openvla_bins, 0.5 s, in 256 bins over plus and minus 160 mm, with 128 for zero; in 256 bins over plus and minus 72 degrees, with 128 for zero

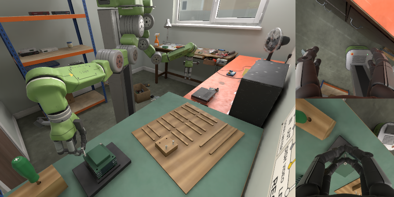R -252 179 487, 2 84 54, 3 -54 84, 0, tips 19 -7 146, 18 6 146, -18 9 147, -18 -7 147. L 380 -223 1325, 3 84 54, -21 53 -82, 126, tips 18 74 147, 18 -74 147, -18 -74 147, -18 74 147. Base. Camera 1378, -3 -84 -54

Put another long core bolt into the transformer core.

128 130 129 128 128 128 0 128 128 128 128 128 128 128 128 128 128 128 128 128 128 128 128 128 128 255 128 128 128 128 128 128 128 128 128 128 128 128 128 128 128
